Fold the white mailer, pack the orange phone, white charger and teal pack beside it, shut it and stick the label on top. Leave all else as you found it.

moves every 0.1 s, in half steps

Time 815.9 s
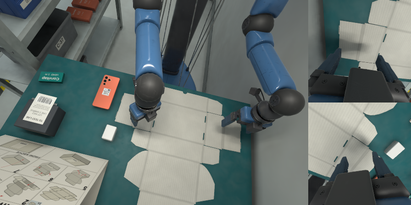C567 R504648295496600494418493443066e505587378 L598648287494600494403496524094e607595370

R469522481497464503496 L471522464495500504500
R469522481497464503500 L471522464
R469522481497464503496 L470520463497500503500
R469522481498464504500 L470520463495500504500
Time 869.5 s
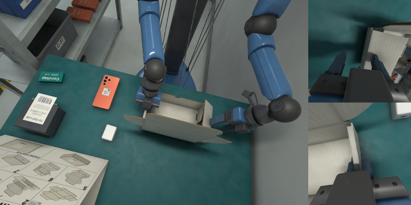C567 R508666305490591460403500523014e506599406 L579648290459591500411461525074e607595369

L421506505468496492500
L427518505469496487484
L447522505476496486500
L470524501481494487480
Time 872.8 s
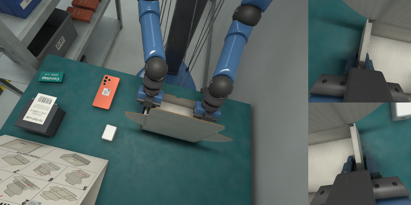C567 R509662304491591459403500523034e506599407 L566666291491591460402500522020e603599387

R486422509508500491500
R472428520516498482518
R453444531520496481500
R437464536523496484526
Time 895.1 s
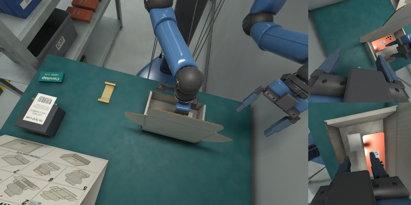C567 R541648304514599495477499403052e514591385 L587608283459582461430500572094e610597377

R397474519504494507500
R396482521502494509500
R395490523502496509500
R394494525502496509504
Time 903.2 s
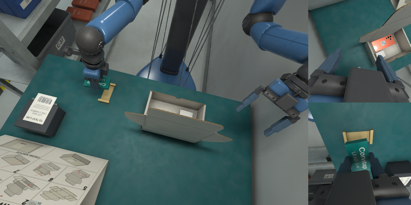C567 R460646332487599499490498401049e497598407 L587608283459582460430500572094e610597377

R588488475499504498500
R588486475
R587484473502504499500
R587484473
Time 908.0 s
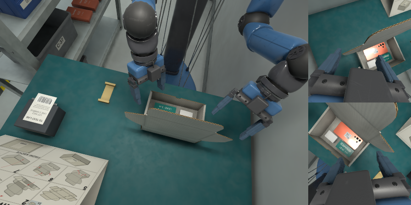C567 R509616306516592464419491442087e503597399 L567608280459582460430500572094e604596373

R473464463486528483500
R474468459486528483500
R479476465485528484500
R486486473485526484500
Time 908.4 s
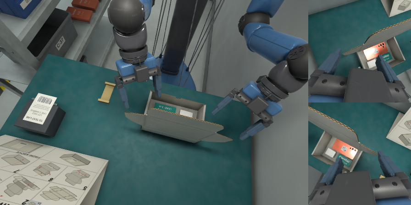C567 R503609298518585450408497462094e501596397 L567608280459582461430500572094e604596373

R493494485491516489500
R497496497
hold
hold
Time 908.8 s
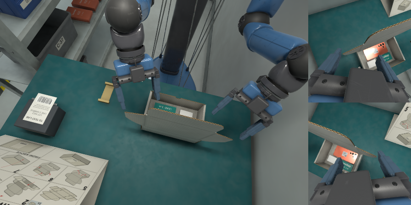C567 R502608296518582446405501469094e501596398 L567608280459582460430500572094e604596373

R508528481 L486528486
R515556462 L474556472
R517566455 L471564467
R517560460498502501500 L473560470500496500500
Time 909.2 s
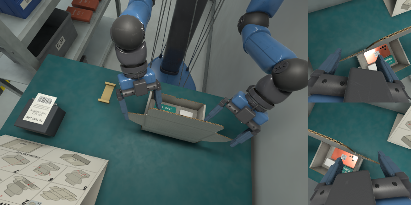C567 R505618289518582446405501469094e501596396 L563618275459582461430499572094e603596372

R510536481498516501500 L484536487500484500500
R505510506498530501500 L498510507498470501500
R504498517498536501500 L502496519497464500500
R506498521500536500500 L502496522499464498500
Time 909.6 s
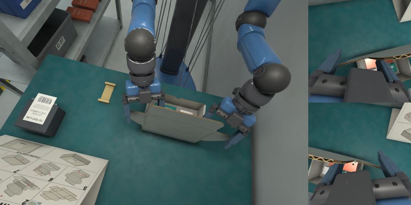C567 R506623288507582443401500487094e504597398 L561622275467582453418500557094e602597376

R510498515500536500500 L498500517500464500500
R512502511500536500500 L496502514500464500500
R515502509500536500500 L491502515501464502500
R518502509500534497460 L489502514500464503460
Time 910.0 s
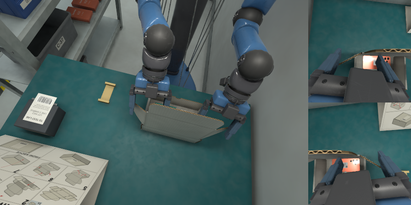C567 R509622291491582443401499514094e507597401 L561622279482582446405500532094e601598381

R514502511500526497460 L490502510500472500460
R508504516500518500460 L497502505500482500460
R503510523496512501500 L502500499501488502500
R503516526488508502460 L505500496501490502500
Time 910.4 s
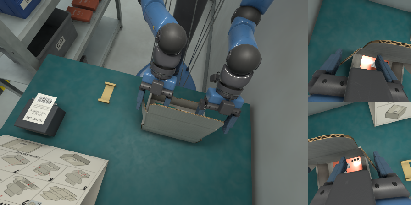C567 R511622295482581444404500530065e508598403 L560622280490582444401500517082e600598382

R506524536485504504460 L503502495500492500460
R508522542485498504460 L503502497500494500460
R506512529491498502473 L500500497500498500460
R502504512 L497502500501500502469
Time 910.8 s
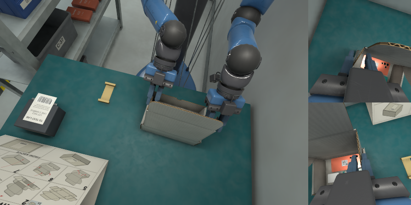C567 R512626302480575437405500531008e506600415 L561622280493582443401500513025e599598381

R500502500 L497504497
R500502497500498500492
L499506496500500500500
hold
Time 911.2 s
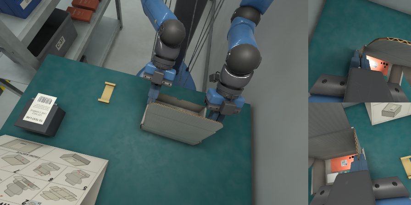C567 R511626303479574436405500531003e506600416 L561622280493582444401500513007e599598381

hold
R506504498498498501500 L502506499498502501500
R508512506485498504500 L504510512485500504500
R511520520471498506500 L509512524469500507500
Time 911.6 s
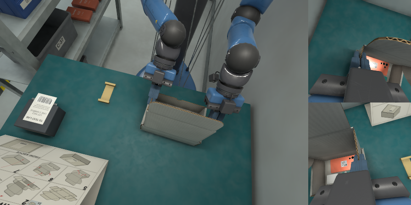C567 R511627303477570432405500532002e506600419 L561622281492579439401499513007e601599385

R511526527465498508500 L508514532464500509500
R510528525465498508500 L508516532464500509500
R508530522466498509500 L508518529464500509500
R507534518468498508500 L507520528462500510500
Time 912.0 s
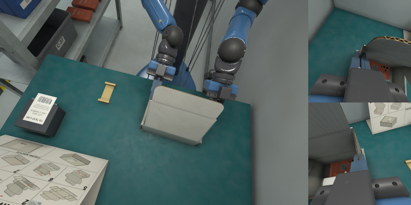C567 R513632309473546415405502531002e501600433 L563625288487559420401496513006e611601403

R507536518468498508500 L507520528461500509500
R505536516468498508500 L506522526462502508500
R504534512473498504500 L503520523469502507500
R504530507477498503500 L502518519475500507500
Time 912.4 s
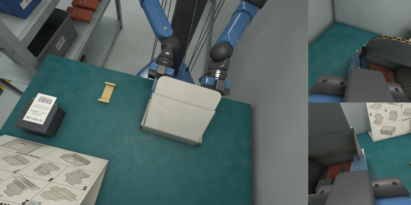C567 R514638312471520406405504530002e499600436 L565630294484534407401494515006e618599414

R505526506481498502500 L501516514477500506500
R503518503490496500500 L500510510485502504500
hold
hold
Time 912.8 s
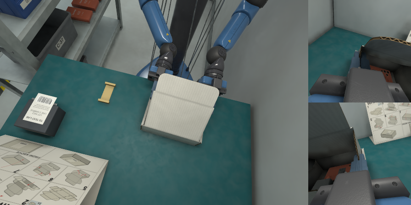C567 R514641313471509405404504529002e500600434 L565632296482523404402492517006e620599416

hold
L499500498500498500516
hold
hold
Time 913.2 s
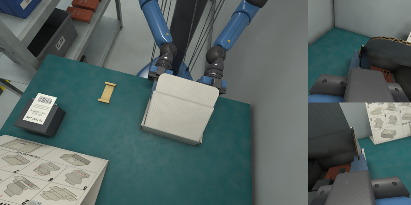C567 R514641313471510405404504529002e500600434 L565632296483523404402492516015e620599416

hold
L500500500
L506494526
L513484567
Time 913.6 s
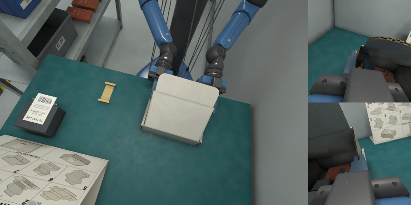C567 R514641313471510405404504529002e500600434 L565631298483523404402492516022e621598417

L513478577502506490500
L510474559506514479500
L504466540507518474500
L501454527504520471500
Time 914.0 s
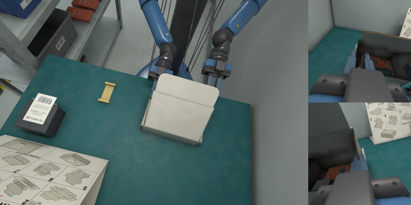C567 R514641313471510405404504529002e500600434 L567625312478529407403504524022e631594427

L497446518504520471500
L493442513506520469500
L488440507504520471500
L484442503504522471500
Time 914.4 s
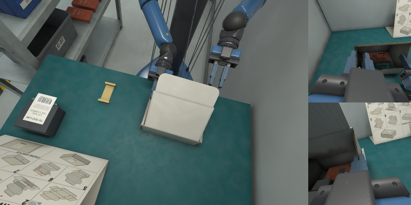C567 R514641313471510405404504529002e500600434 L566613316472538412411524539022e632593430

L480446498503522469500
L477448493502522470508
L473456489503520469500
L472462484503520469519
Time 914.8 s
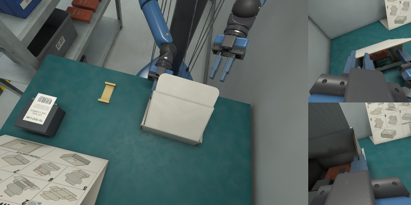C567 R514641313471510405404504529002e500600434 L561601315468547418426542553022e627596424

L469468481503520469500
L468474480502520470524
L465480479503520472500
L465488477504518471509
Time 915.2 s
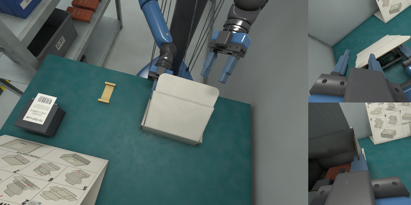C567 R514641313471510405404504529002e500600434 L554595311468556424447556564051e617600411

L467492475503518469500
L467496475503520469510
L468502477504520471500
L471504477504518471509
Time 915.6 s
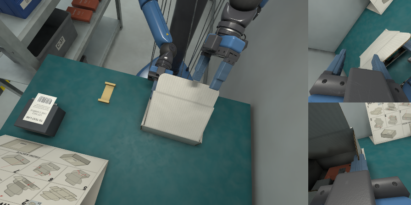C567 R514641313471510405404504529002e500600434 L546595305471566430471564572071e606601397

L475508479504518471500
L476510481504520471504
L480512485506520469500
L485514491507520471500
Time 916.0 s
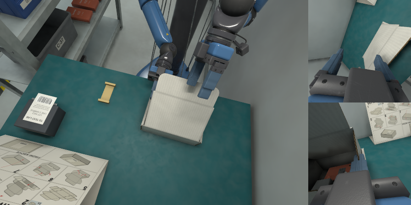C567 R514641313471510405404504529002e500600434 L541597301478574437498565576084e598599388

L490516498506520472500
L497518505506520472500
L501520514506516479500
L506522521
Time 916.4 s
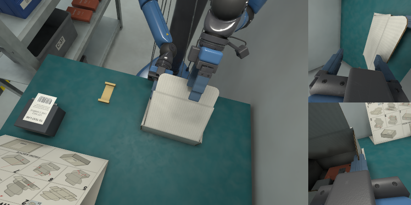C567 R514641313471510405404504529002e500600434 L540600302484580442519560578084e594598385

L507534525510500497500
L507548525523500494500
L505558519531500490500
R502502499 L504566512534500491500
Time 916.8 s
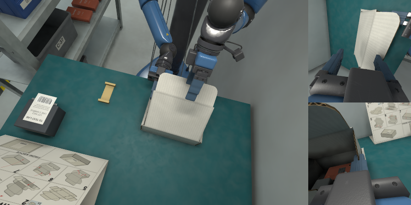C567 R514642314472510405404504529002e500600434 L542610308488589456524546586083e595598385

L503570503532498492500
L499570496531498490500
L497566487531500490500
L495560481532500492480
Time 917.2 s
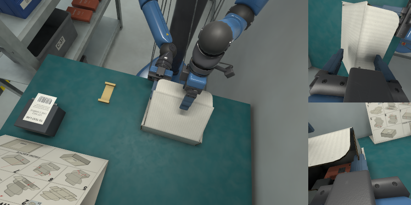C567 R514642314471510405404504529002e500600434 L541625307495598480526521594084e591596378

L497544487523500494500
L501524502513500497500
L504510507
L504504505500500500500
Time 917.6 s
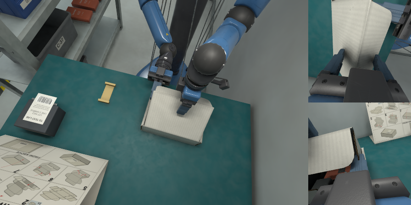C567 R514642313472511405404504529002e500600434 L541631307498600493527508596072e588594373

L500500500
R502500499
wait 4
R496500501500500500515
R491500502
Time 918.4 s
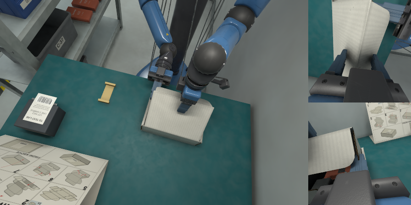C567 R514642313471510405404504529002e500600434 L541631306498600492527508596066e588594373

R491500502
R494498508500500497500
R504498543
R516498577 L500502500497500500493
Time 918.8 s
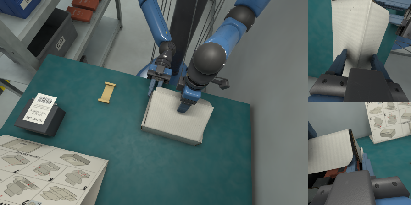C567 R514642318472511405404504529017e498600437 L541631306498600492527508596065e588594373

R508494573509506495500 L500504497491500502500
R493490555521512494500 L499506496484500505490
R480488539526514491500 L499508496479498506500
R473486527531514490500 L499508493477498506493
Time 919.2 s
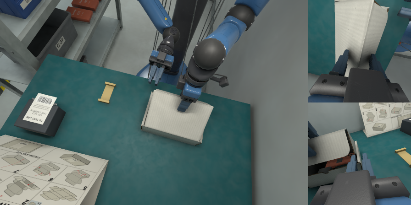C567 R513640331466524409407505536017e490597445 L541632306495598482526518595055e591596377

R474484521531516490500 L498506491475500507500
R474486521531516490500 L498508491474500506494
R472486523531516490500 L498508491472500507500
R475486520528514490500 L499508493475500507500
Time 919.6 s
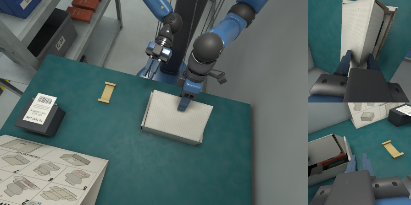C567 R507636336459548422412502547017e489596449 L541633305491593465525537590044e596598385

R484492513518508493500 L501504494484500505500
R495498504 L499502496
R499500498501502502500 L499502496
hold
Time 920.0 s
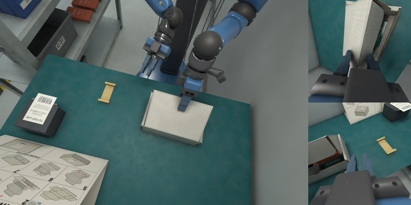C567 R506635338458555428414500551017e490596449 L541633305489590459524543587044e598599388

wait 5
R500500497
hold
hold
hold
L496502498
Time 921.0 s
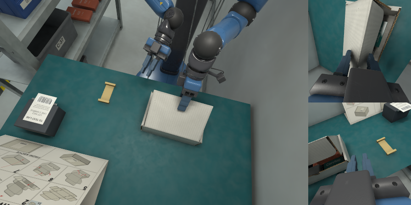C567 R506635338457555428414500551017e490597449 L541634305489590459524543587044e598599388

L493506504496498501500
L494516508485498504500
L498524510475500507500
L502526512471500508500
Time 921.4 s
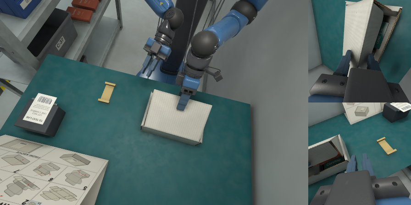C567 R506635338457555428414500551017e490597449 L540637306487585449522552583045e602600393

L502528512471500508500
L502528509471500508500
L501526507475502507500
L499514506494502502500
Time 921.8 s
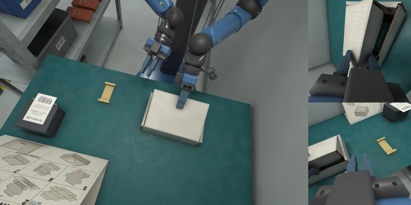C567 R506635338457555428414500551017e490597449 L541642308483572433519569570045e610601402

L499504506513500497503
L500498503522500495500
L500498503525500493508
L501498504529500492500
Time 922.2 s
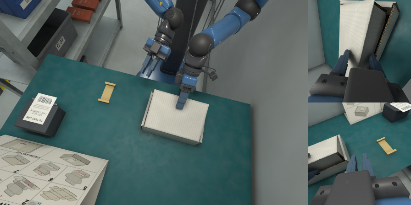C567 R506635338457555428414500551017e490597449 L541643310485581444521558578054e607601399

L501498507532500492506
L503502510534500491500
L504504512536500491504
L503508513538500490500
